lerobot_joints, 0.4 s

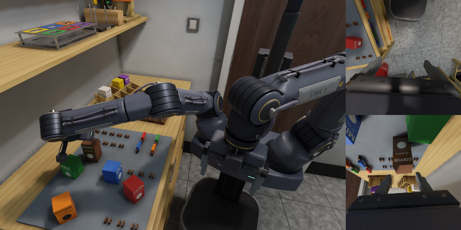R joints 1 62 -75 57 6 88 107, 400 -573 140, -61 -28 -74, 41 -91 0, 63. L joints -41 36 -3 74 -14 83 41, 445 -33 267, 0 0 -100, 0 100 0, 110. Torso joints 498. Base. Camera 777 -37 655, -75 -34 -57, -44 89 5
{"right_j1.pos": 1.2, "right_j2.pos": 61.8, "right_j3.pos": -74.8, "right_j4.pos": 57.2, "right_j5.pos": 5.5, "right_j6.pos": 87.6, "right_j7.pos": 107.3, "right_grip.pos": 57, "left_j1.pos": -41.1, "left_j2.pos": 36.0, "left_j3.pos": -3.5, "left_j4.pos": 74.1, "left_j5.pos": -13.8, "left_j6.pos": 82.8, "left_j7.pos": 41.3, "left_grip.pos": 100, "t1.pos": 497.9, "forward.pos": 0.0, "left.pos": 0.0, "turn_left.pos": 0.0}

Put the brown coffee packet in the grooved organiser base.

{"right_j1.pos": 1.7, "right_j2.pos": 62.4, "right_j3.pos": -74.3, "right_j4.pos": 57.4, "right_j5.pos": 5.9, "right_j6.pos": 86.7, "right_j7.pos": 107.5, "right_grip.pos": 57, "left_j1.pos": -41.1, "left_j2.pos": 36.1, "left_j3.pos": -3.5, "left_j4.pos": 74.0, "left_j5.pos": -13.7, "left_j6.pos": 82.8, "left_j7.pos": 41.3, "left_grip.pos": 100, "t1.pos": 497.8, "forward.pos": -0.2, "left.pos": -0.1, "turn_left.pos": 0.0}
